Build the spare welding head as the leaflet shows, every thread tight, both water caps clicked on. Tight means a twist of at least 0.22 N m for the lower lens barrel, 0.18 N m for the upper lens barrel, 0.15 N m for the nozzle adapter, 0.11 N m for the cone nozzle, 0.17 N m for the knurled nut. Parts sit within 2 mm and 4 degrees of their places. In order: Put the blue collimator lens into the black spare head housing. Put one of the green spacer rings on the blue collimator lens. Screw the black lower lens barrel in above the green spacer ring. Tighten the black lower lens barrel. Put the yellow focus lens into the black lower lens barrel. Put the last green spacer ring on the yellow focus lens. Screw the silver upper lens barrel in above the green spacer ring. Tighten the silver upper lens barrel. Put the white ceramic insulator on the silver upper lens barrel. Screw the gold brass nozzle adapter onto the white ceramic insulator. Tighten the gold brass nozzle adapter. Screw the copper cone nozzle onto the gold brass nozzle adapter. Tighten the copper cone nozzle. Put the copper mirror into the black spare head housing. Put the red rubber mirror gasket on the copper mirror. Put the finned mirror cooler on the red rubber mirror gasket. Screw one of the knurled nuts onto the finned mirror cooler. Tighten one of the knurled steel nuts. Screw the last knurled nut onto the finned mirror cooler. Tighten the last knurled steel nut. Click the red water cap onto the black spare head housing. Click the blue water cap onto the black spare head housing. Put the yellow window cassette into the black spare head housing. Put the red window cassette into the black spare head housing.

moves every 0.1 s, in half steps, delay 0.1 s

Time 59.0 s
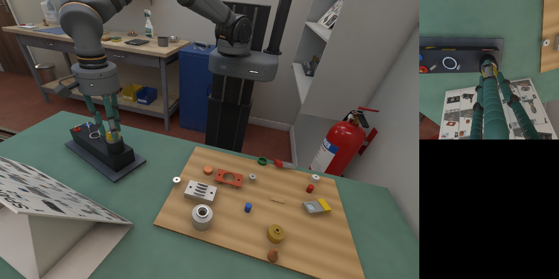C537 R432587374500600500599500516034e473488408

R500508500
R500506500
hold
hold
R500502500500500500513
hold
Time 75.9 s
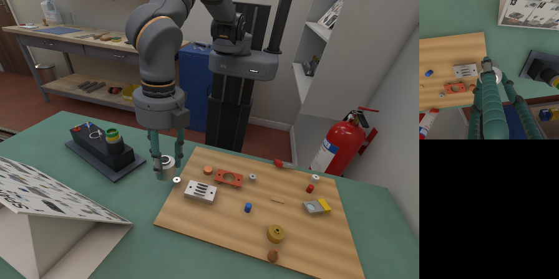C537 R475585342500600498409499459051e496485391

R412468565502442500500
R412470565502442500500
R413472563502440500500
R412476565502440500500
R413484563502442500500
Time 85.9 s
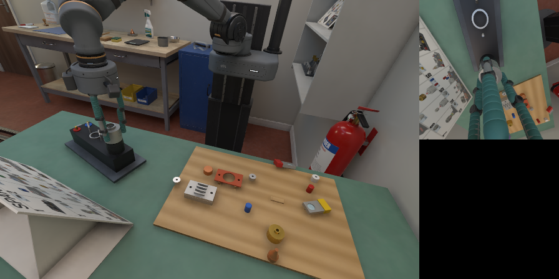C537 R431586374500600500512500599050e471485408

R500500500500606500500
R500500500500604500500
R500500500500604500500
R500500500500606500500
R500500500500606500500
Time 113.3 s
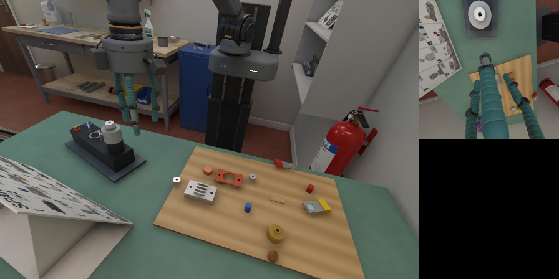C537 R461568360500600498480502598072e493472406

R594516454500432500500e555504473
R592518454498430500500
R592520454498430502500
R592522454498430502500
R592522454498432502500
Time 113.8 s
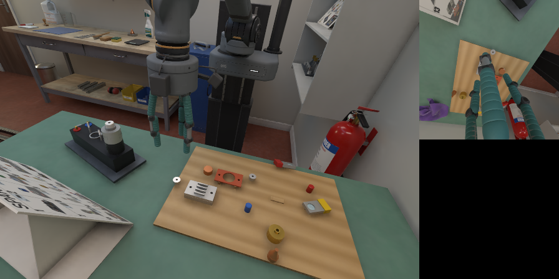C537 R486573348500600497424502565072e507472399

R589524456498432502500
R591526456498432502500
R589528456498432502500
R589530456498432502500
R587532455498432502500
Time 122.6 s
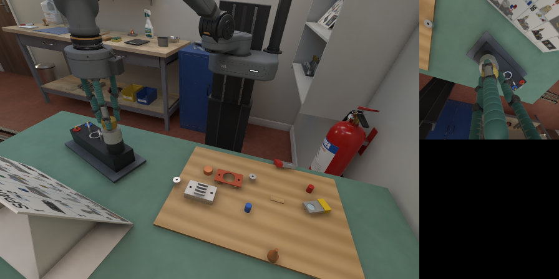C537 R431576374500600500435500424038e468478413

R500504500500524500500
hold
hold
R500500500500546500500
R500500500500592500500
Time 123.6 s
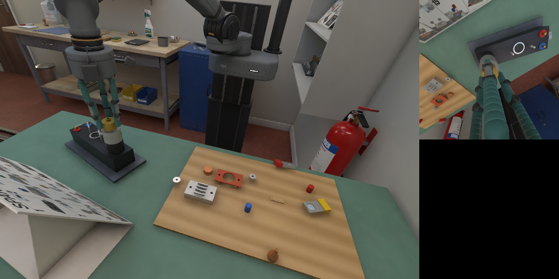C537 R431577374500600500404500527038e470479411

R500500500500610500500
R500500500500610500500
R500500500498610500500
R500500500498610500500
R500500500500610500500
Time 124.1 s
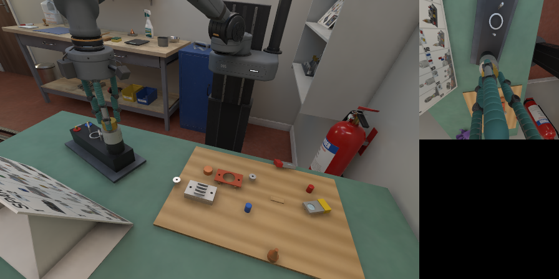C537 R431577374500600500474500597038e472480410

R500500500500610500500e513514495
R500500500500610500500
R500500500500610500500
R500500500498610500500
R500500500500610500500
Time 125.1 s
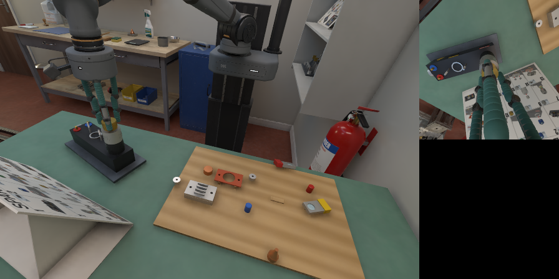C537 R431577374500600500597500477038e476487408

R500500500498566500509
R500500500500518500500
R500500500500460500500
R500500500500416500500
R500500500500398500500
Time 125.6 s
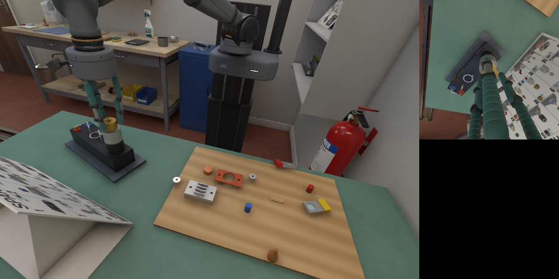C537 R431577374500600500582500443047e477488408

R500500500500396500500
R500500500500394500500
R500500500500396500500
R500500500500396500500
R500500500500396500500
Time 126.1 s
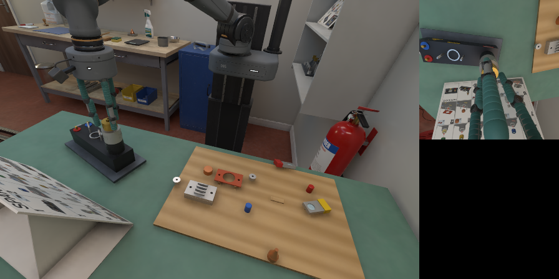C537 R431577374500600500594500535047e475484409

R500500500500396500500
R500500500500396500500
R500500500500396500500
R500500500500396500500
R500500500500396500500
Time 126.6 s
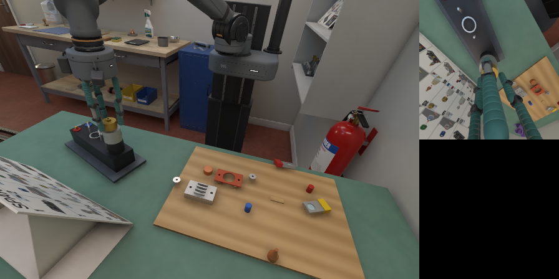C537 R431577374500600500523500597047e473481410

R500500500500396500500
R500500500500396500500
R500500500500394500500
R500500500500394498500
R500500500500396498500
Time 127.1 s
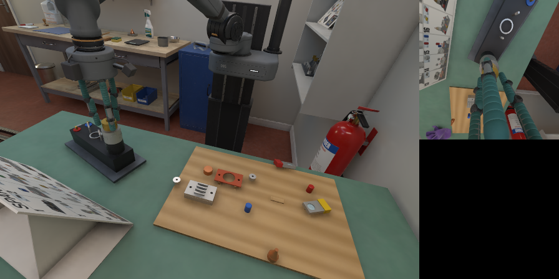C537 R431577374499600500431500573047e471479411

R498500500500396500500
R500500500500396500500
R502500502500396500500
R500500500500396500500
R498500500500396500500e498500502
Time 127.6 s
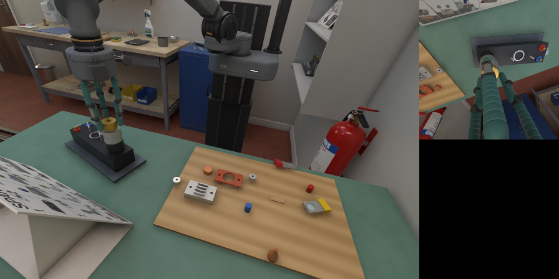C537 R432577374500600500401500483047e469478412

R500500500500396500500
R502500500500394500500
R500500500500402500485
R498500502500438500500
R500500500500486500500
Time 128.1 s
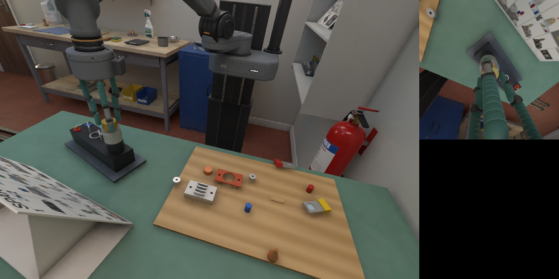C537 R432577374500600500458500409047e467478413

R500500498500540500500
R500500500500584500500
R500500500500604500500
R500500500500606500500
R500500500500606500500
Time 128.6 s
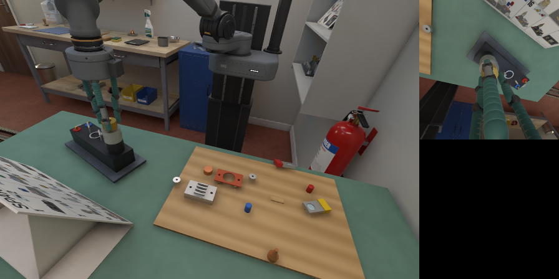C537 R431577374500600500425500434038e468478412

R500500500500604500500
R500500500500604500500
R500500500498606500500
R500500500498604500500
R500498500500604498500
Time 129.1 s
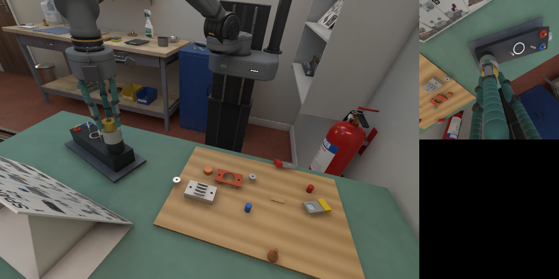C537 R431577374500600500403500526038e470479411

R500498500498604500500
R500498500498604500500
R500498500500606500500
R500498500500604500500
R500498500500604500500
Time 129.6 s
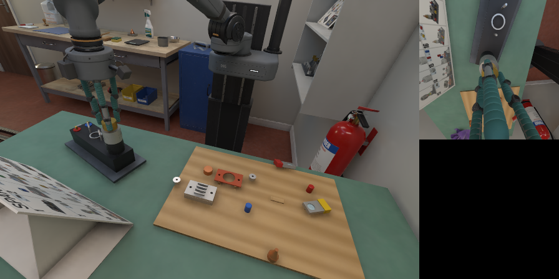C537 R431577374500600500469500595038e472480410

R500498500500604500500
R500498500498604500500
R500498500500604500500e511514496
R500498500500604500500
R500498500500604500500
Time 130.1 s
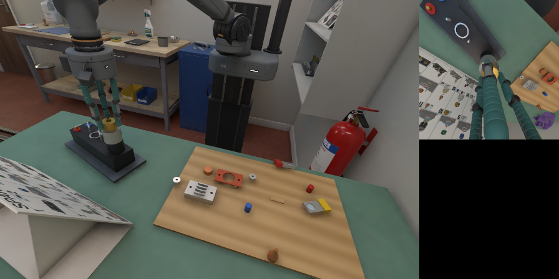C537 R431577374500600500562500579038e474483409

R500498500500606500500
R500498500500604500500
R500498500500604500500
R500498500498604500500
R500498500500604500500
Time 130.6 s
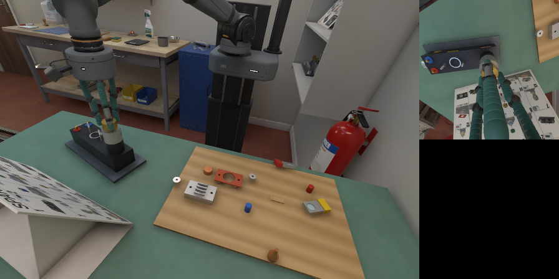C537 R431578374500600500600500493038e476486409

R500498500500596500500
R500498500500562500500
R500498500500522500500
hold
hold
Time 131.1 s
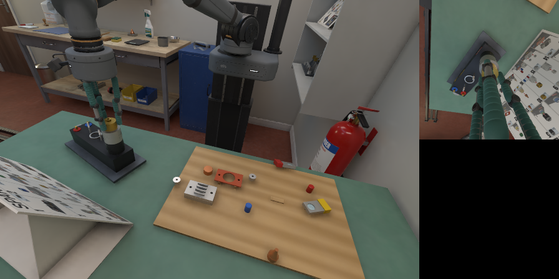C537 R431578374500600500574500433038e477488408

hold
hold
R500496500
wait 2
R500496500500500500510
R500496500500494500509
R500498500500458500500
R502502502500418500500
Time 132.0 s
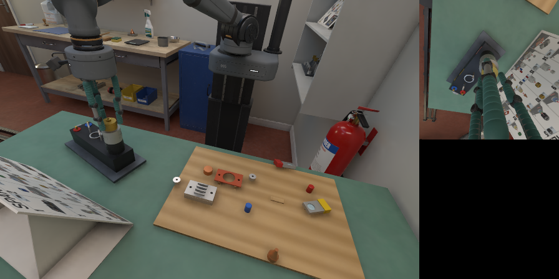C537 R431577374500600500577500437048e477488408

R500500502500398500500
R500500500500394500500
R500500500500394500500
R500500500500394500500
R500500500500394500500
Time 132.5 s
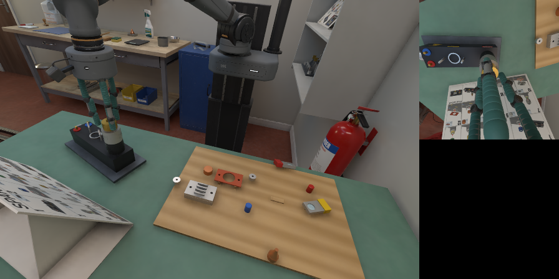C537 R431577374500600500597500526047e475485409

R500500500500396500500
R500500500500396500500
R500500500500396500500
R500500500500396500500
R500500500500396500500
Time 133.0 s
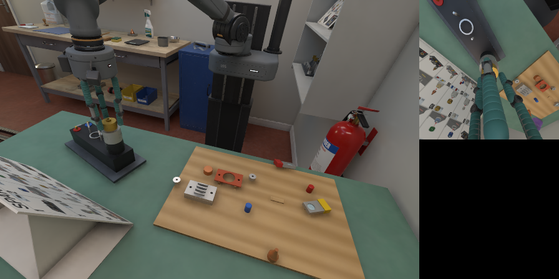C537 R431577374499600500532500595047e474482410

R500500500500394498500
R500500500500396498500
R500500500500396500500
R500500500500394500500
R500498500500396500500
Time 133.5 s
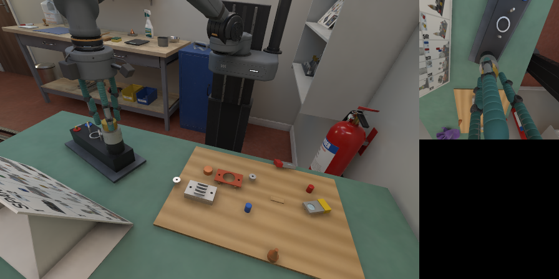C537 R431577374500600500439500579047e471480411

R500500500500396500500
R500500500500396500500
R500500500500396500500
R500500500500396500500
R500500500500396500500
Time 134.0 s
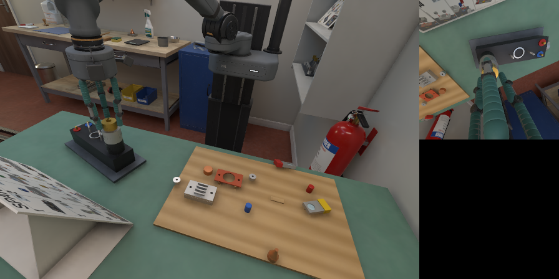C537 R431577374500600500400500493047e469478412

R500500500500394500500e496500501
R500500500500396500500
R500500500500396500500
R500500502500402500485
R500500502500438500500
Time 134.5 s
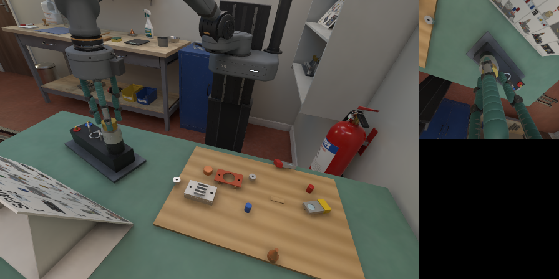C537 R431577374500600500450500413047e468478413

R500500500500484500500
R500500498500540500500
R500500500500584500500
R500500500500602500500
R500500500500606498500
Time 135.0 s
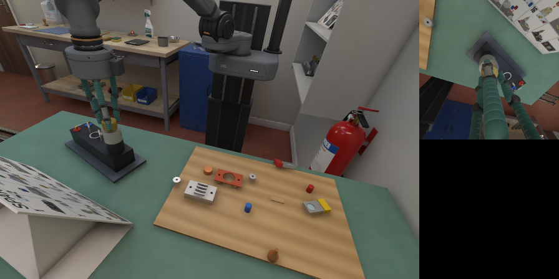C537 R431577374500600500432500427038e468478413

R500500500500606498500
R500500500500604500500
R500500500500604500500
R500500500500604500500
R500500500500606500500
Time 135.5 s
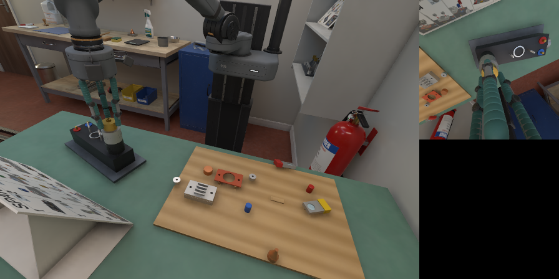C537 R431577374500600500401500516038e470478412

R500500500500604500500
R500500500500604500500
R500500500500604500500
R500500500498606500500
R500500500498606500500
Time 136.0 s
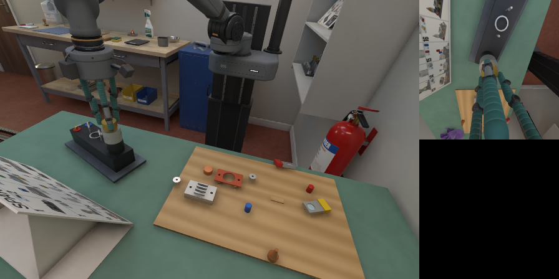C537 R432577374500600500459500591038e472480410

R498500500500604498500
R500500500500604498500e509516494
R500500500500604500500
R500500500500606500500
R498498500500606500500
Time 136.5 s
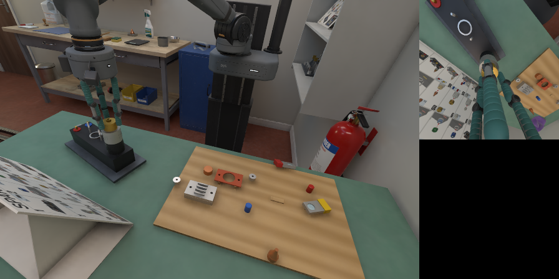C537 R432577374500600500553500585038e474483409

R500498500500606500500
R500498500500604500500
R500498502500604500500
R500498502498604500500
R500498502498606500500
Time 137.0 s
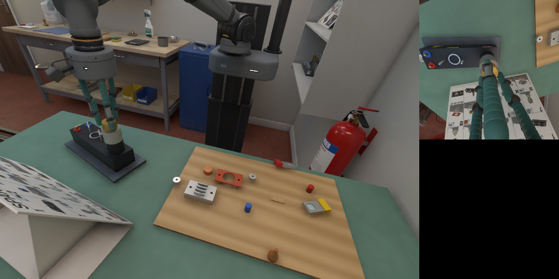C537 R431577374500600500600500503038e476485409

R500498500500604500500
R500498500498596500500
R500498502498562500500
hold
hold
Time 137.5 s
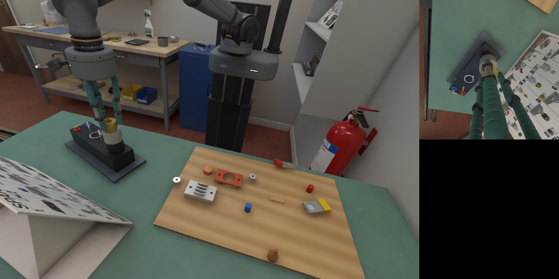C537 R431577374500600500574500433038e477488408

hold
R500498500500500500510
R500498502500494500509
R500498502498456500500
R502500500498414500500
R500500498500396500500
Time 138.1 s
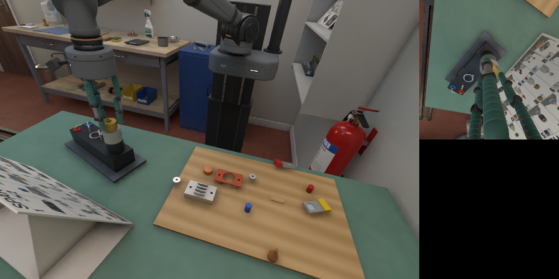C537 R431577374500600500582500443047e476487409

R500500498500394500500
R500502498500392500500
R500500500500392500500
R500498500500392500500
R500500500500394500500
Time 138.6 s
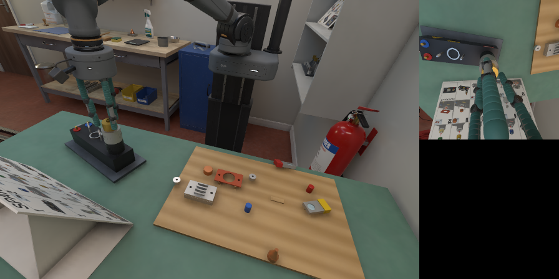C537 R431577374500600500592500539047e475484409

R500500500500392500500
R500500500498390500500
R500500500498392500500
R500500500500392500500
R500500500500394500500
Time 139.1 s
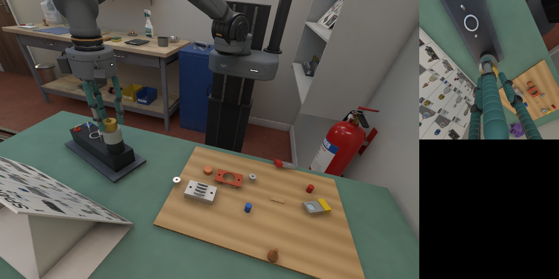C537 R431577374500600500516500599047e473481410

R500500500500394500500
R500500502500392500500
R500500500500392500500
R500500500500394500500
R500500500500394500500
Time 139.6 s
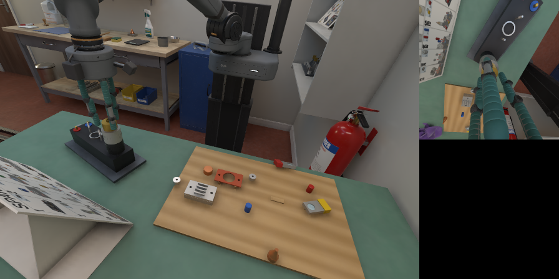C537 R431577374500600500424500566047e471479411

R500500500500394500500
R500500500500392500500
R500500500500392500500
R500500500500394500500
R500500500500394500500
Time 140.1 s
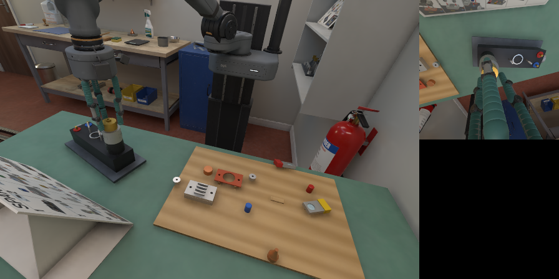C537 R431577374500600500404500471047e469478412

R500500500500392500500
R500500500500392500500
R500500500500400500481
R500500500500436500500
R500500500500484500500
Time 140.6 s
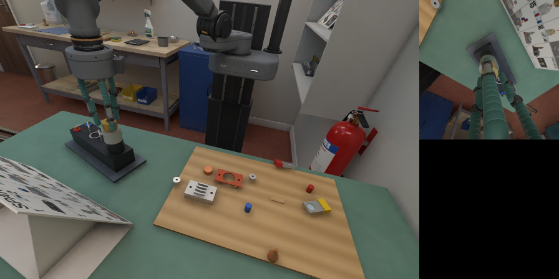C537 R431577374500600500472500404046e467477414

R500500500500540500500e508502493
R500500500500584500500
R500500500500602500500
R500500500500606500500
R500500500500606498500
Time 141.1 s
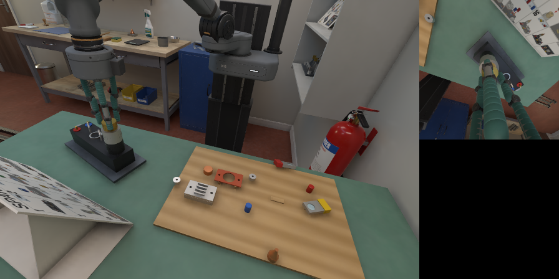C537 R431577374500600500436500423038e468478413

R500500500500604498500
R500500500500604498500
R500500500500604498500
R500500500500604498500
R500500500498604498500
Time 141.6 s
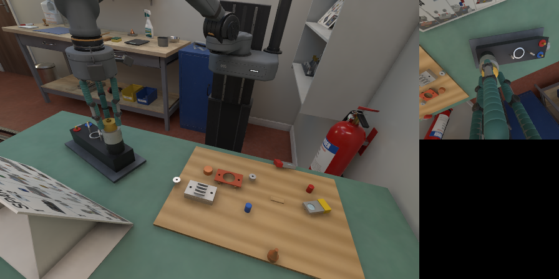C537 R431577374500600500401500511038e470479411

R500498500498604500500
R500498500498606498500
R500498500498604498500
R500498500498606500500
R500498500498604500500
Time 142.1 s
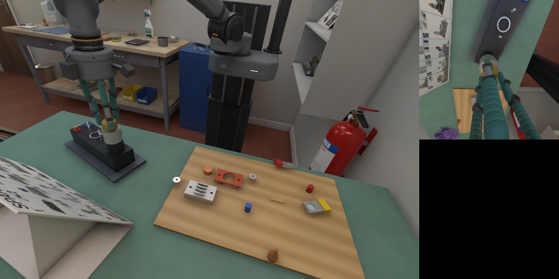C537 R431577374500600500454500589038e472480410

R500498500498604500500
R500498500498606500500
R500498500498604500500
R500498500498604500500
R500498500498606500500e511514498
